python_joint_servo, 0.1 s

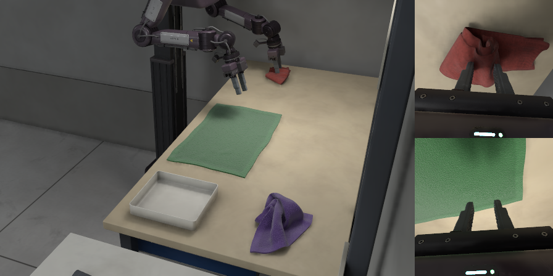R joints -30 8 4 127 -17 -75 29, 375 -256 933, 37 -7 -93, 17 98 -1, 34. L joints -19 17 -15 109 2 -79 23, 377 228 850, 19 14 -97, -8 99 13, 33. Torso joints 873. Base. Camera 1020 -1910 1737, -38 78 -50, 90 44 0
right.servo_j([-0.517, 0.145, 0.072, 2.209, -0.295, -1.307, 0.512])
right.gripper.move(0.034)
left.servo_j([-0.328, 0.300, -0.254, 1.907, 0.031, -1.375, 0.395])
left.gripper.move(0.033)
torso.move(0.873)
base.move(0.000, 0.000, 0.000)

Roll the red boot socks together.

left.servo_j([-0.327, 0.300, -0.254, 1.906, 0.031, -1.374, 0.395])
left.gripper.move(0.040)
